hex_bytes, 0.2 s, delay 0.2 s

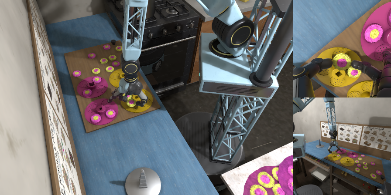R -87 896 761, -4 100 2, -95 -4 30, 48, tips 0 -37 159, 30 113 166, 0 34 160, -30 114 166. Base. Camera 947, -1 75 66, 100 1 0

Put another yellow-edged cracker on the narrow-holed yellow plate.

7F97EA89980480D801C85800800800800800800800800800800800800800800800
